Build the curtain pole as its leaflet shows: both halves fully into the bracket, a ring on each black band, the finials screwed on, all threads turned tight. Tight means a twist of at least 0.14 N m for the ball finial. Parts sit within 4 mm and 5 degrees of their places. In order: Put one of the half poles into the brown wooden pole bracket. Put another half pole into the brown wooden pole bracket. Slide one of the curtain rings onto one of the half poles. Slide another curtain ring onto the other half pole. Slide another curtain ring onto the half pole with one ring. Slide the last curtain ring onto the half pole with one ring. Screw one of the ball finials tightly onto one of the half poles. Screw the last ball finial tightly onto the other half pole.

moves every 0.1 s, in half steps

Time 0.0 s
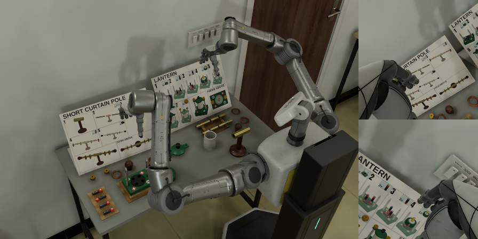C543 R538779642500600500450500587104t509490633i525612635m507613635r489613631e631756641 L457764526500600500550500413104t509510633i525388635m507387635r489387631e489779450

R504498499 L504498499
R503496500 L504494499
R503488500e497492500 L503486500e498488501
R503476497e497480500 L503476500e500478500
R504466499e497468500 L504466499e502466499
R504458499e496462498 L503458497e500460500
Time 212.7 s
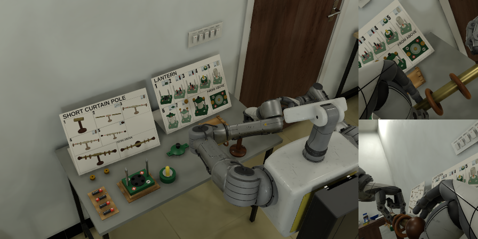C543 R623826608440534428426444536046t513520634i526582635m507582635r489544571e691814554 L589826587500600500552500415004t516465634i517437636m507451568r489453560e522785525

R504494487602498564500e463522499
R504496487602498564500
R504498487604498565500
R505500485604498563500e485498508
R502504486604498563500e505484512
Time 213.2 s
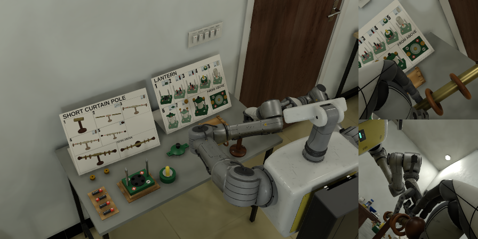C543 R624827607416543468470413461046t513520634i526582635m507582635r489544571e685819552 L589826587500600500552500415004t516465634i517437636m507451568r489453560e522785525

R503506489604498563500e516476517
R503508490599496561500e510480516
R502506492587496551500e512478516
R500504494571498542500e514476515
R499502496551498530500e512476514
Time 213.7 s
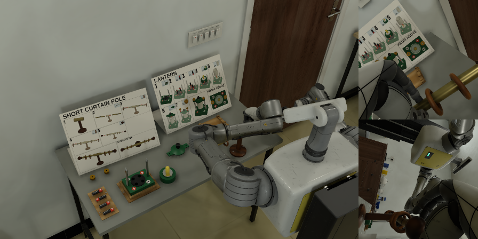C543 R624828607401514491502459409046t513520634i526582635m507582635r489544571e690815554 L589826587500600500552500415004t516465634i517437636m507451568r489453560e522785525

R499502496534498519500
R499498496516500509500e500492508
hold
hold
hold
Rt500502500i500497500m500497500
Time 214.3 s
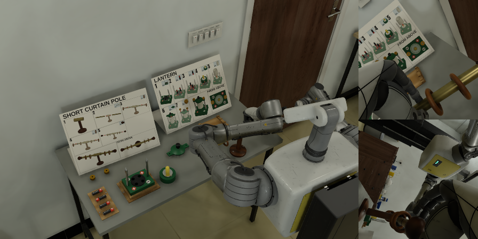C543 R624828607401509492505469405046t513520634i526582635m507582635r489544571e691813555 L589826587500600500552500415004t516465634i517437636m507451568r489453560e522785525

Rt501505500i500495500m500495500
Ri500495500m500495500
R499496496499500498500t501505500i500495500m500495500
R499496496497500497500t500499500i500495500m500495500
R499496496494500498500i500495500m500495500
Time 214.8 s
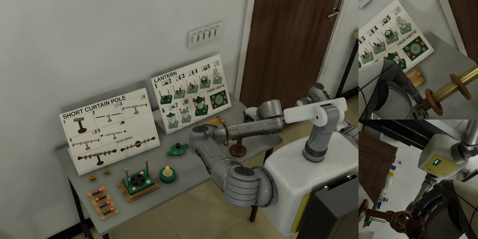C543 R624828607401510492504468405037t514522634i526574636m507575636r489544571e691813555 L589826587500600500552500415004t516465634i517437636m507451568r489453560e522785525

R499496496491500495500i500494500m499500500
R499494498484498491500i500494500
R499492498468498480500t501507499i499498499m500497499
R496490499449500468500t501514498i499496498m500493498r500500497
R496488499427500453500t501516497i499496498m500492498e512476514
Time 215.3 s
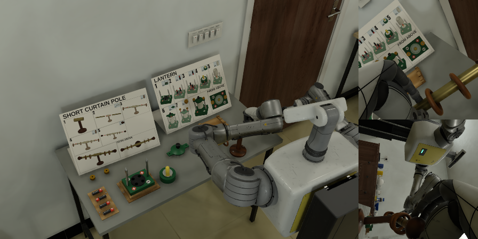C543 R624828607404525486497441419034t514522634i526571635m507574635r489544570e692812555 L589826587500600500552500415004t516464634i517436636m507451568r489453560e522785525

R496488501410500444500t501516497i499494499m499492498r500500497e516470517
R494488505401502439500t501517496i499493498m500491497r500500497e514470517
R494490505400502438500t501518496r500500497e510474516
R492492506400500438500t501518496m500491497r500500497e502486509
R492496506400500438500t501517496r500501497e495500503
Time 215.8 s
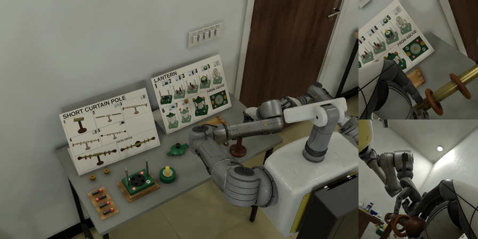C543 R623827607425545451453412490033t514523634i526571635m507573635r489544565e696805559 L589826587500600500552500415004t516464634i517436636m507451568r489453560e522785525

R491498508400502436500t501517496r500501497e492508498
R492500506400502436500t501517496r500501497e499498502
R493504504400502436500t501517496r500501497e503494505
R494506505401500439500t501517497
R495508503402500437500t501517497r500501498
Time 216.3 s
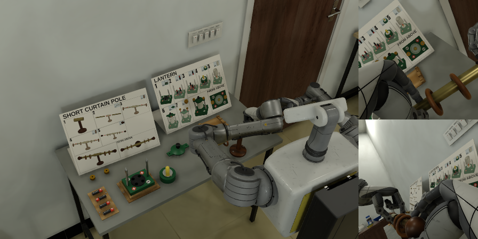C543 R623827608446520418417471548033t514523634i526571635m507573635r489546561e697804559 L589826587500600500552500415004t516464634i517436636m507451568r489453560e522785525

R496508501402500437500t501517497
R496508499400500436500t501517496
R499510498400500436500t501517496r500501500e503480511
R499510496401500434500t501517496e500480513
R500508492401500434500t501517496e502474515
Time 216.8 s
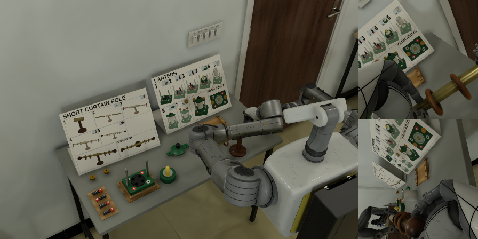C543 R622828609444474421426559532033t514523634i526571635m507574635r489547560e699798562 L589826587500600500552500415004t516465634i517437636m507451568r489453560e522785525

R503506490400500436500t501517496e499468518
R503506489400500436500t501517496e495480515
R503502489400498436500t501517496e492486512
R504502487400498436500t501517496
R504498487400498436500t501517496
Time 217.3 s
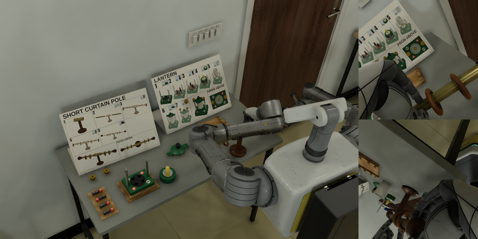C543 R623829608422454458471586458033t514523634i526571635m507574635r489547560e701792564 L589826587500600500552500415004t516465634i517437636m507451568r489453560e522785525

R504496487402498437500t501517496e488490513
R503494489402498437500t500517496e487498509
R503492489401498439500t500517496e485502508
R503490490412498446500t500517496
R502490492428498455500t500517496m499490496
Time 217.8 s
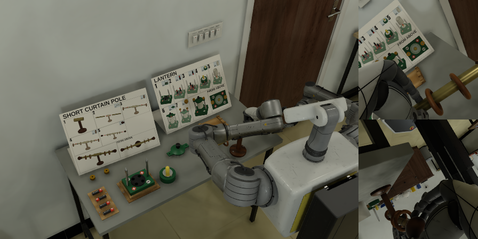C543 R623829607404475487503537407033t514523634i526571635m507574635r489547560e700789566 L589826587500600500552500415004t516465634i517436636m507451568r489453560e522785525

R500490494447498467500t500517496
R500494494465498479500t500517497
R499496496482498490500t500517497
R499496496493500496500t500517497m500491497
Rt500517496
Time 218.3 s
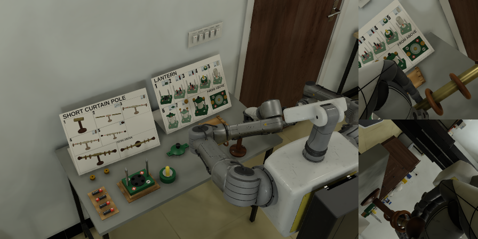C543 R623829607401489492508507401033t514523634i526571635m506573635r489547560e699787567 L589826587500600500552500415004t516465634i517436636m507451568r489453560e522785525

Rt500517496
Rt500513497i499495499m500493498
R499496498503500503500t500504499i500498499m500497499
R499496498509500505500t500499500i500501500m500501500
R499496498521500513500
R499498498537500522500t500499500i500501500m500501500
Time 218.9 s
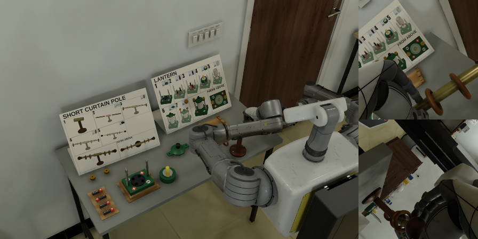C543 R623829607401485491507514401036t514521634i526573635m507575636r489547560e700788567 L589826587500600500552500415004t516465634i517437636m507451568r489453560e522785525

R498502499565500541500i500501500m500501500
R495504503588500556500t500498500i500503500m500503500
R492504506600502562500t499496500i500508500m500506500r500499503
R491502508604502563500t499497500m500506500r500497506e495526488
R492500506604502565500t500499500r500497507e493526489
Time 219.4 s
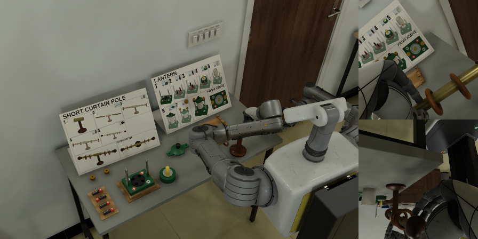C543 R623829608416457467484577438046t513518634i526580635m507580635r489546563e700794564 L589826587500600500552500415004t516465634i517436636m507451568r489453560e522785525

R492496506604502565500t500502500r500498507
R492494506604502565500r500499505
R492492506604504565500
R493490504602504564500r500500502
R495486503602502564500
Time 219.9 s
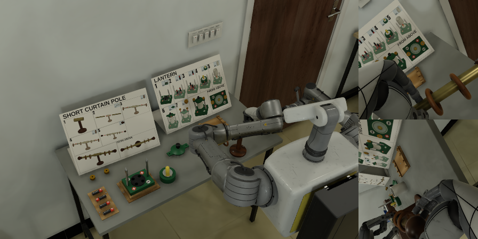C543 R622828609440465428436575517046t513520634i526582635m507582636r489543570e698802559 L589826587500600500552500415004t516465634i517436636m507451568r489453560e522785525

R496484501604502565500e480530490
R496486499604502565500
R499484498602502564500
R500484494602502564500
R501486490601500566500
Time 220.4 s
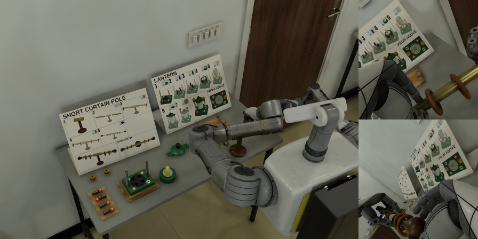C543 R622827609448506415415502553046t514520634i526582635m507582636r489543571e693811555 L589826587500600500552500415004t516465634i517436636m507451568r489453560e522785525

R502488488603500567500
R503490489604500565500e465522498
R504492487602500564500e468516501
R504494487602500564500
R505498485604500565500
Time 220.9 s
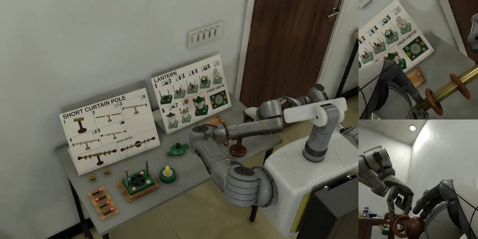C543 R623827608429544445444417506046t514520634i526582635m507582636r489543571e686818553 L589826587500600500552500415004t516465634i517436636m507451568r489453560e522785525

R505500485604498565500e481502509
R502502486604498565500e500486515
R503504489604498565500e511478518
R503506489600498562500e512478516
R502506492590498554500e518472518
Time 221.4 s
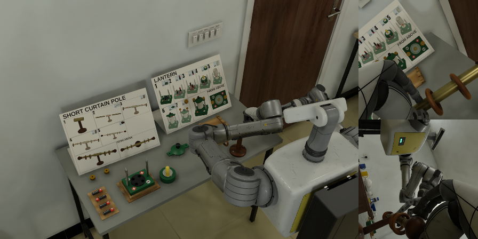C543 R624828607406529483492431428046t514520634i526582635m507582636r489543571e687817553 L589826587500600500552500415004t516465634i517436636m507451568r489453560e522785525

R500506494574500545500e519470518
R499504496553500533500e514476515
R501500496535500521500e507482512
R499498496520500510500
hold
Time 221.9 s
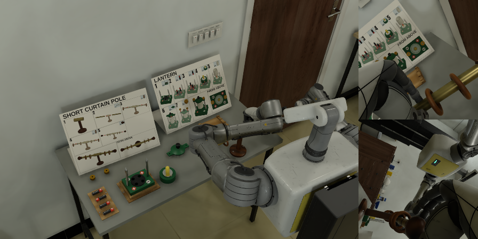C543 R624828607401508492505468405046t514520634i526582635m507582636r489543571e691813555 L589826587500600500552500415004t516465634i517436636m507451568r489453560e522785525

hold
hold
R499496498t501503500i500497500m500496500
Rt501505500i500496500m500495500
Ri500496500m500495500
R499496496499498498500t500499500i500496500m500495500
